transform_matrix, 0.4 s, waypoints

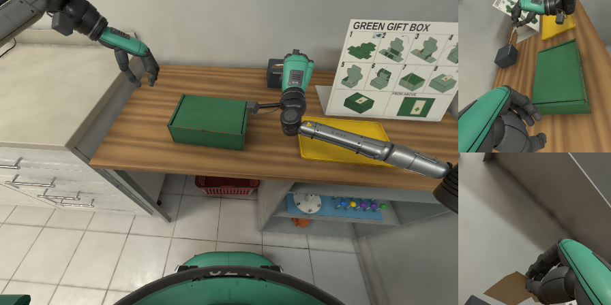R 660 -181 186, 92 -17 -35, 35 -6 94, 0, tips 15 41 124, 21 51 126, 4 54 125, -13 48 121, -28 50 110. L 586 244 178, -6 3 -100, -34 94 5, 19, tips 15 -30 125, 21 -64 126, 4 -64 126, -13 -64 121, -28 -66 109. Base. Head 0 49. Camera 123 0 480, 57 0 -82, 0 -100 0
right matrix: 0.179 0.349 0.920 0.660 0.984 -0.057 -0.169 -0.181 -0.007 0.935 -0.353 0.186; gripper: 0.000; thumb: 0.015 0.041 0.124; index: 0.021 0.051 0.126; middle: 0.004 0.054 0.125; ring: -0.013 0.048 0.121; little: -0.028 0.050 0.110
left matrix: -0.939 -0.337 -0.063 0.586 -0.339 0.940 0.027 0.244 0.050 0.047 -0.998 0.178; gripper: 0.019; thumb: 0.015 -0.030 0.125; index: 0.021 -0.064 0.126; middle: 0.004 -0.064 0.126; ring: -0.013 -0.064 0.121; little: -0.028 -0.066 0.109
base: 0.000 0.000 0.000
head: -0.001 0.850

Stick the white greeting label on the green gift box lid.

right matrix: 0.210 0.342 0.916 0.580 0.978 -0.069 -0.199 -0.043 -0.005 0.937 -0.349 0.185; thumb: 0.015 0.047 0.122; index: 0.021 0.047 0.124; middle: 0.004 0.052 0.124; little: -0.028 0.050 0.109
left matrix: -0.940 -0.337 -0.062 0.584 -0.339 0.941 0.027 0.191 0.049 0.046 -0.998 0.167; thumb: 0.015 -0.030 0.124; little: -0.028 -0.067 0.109
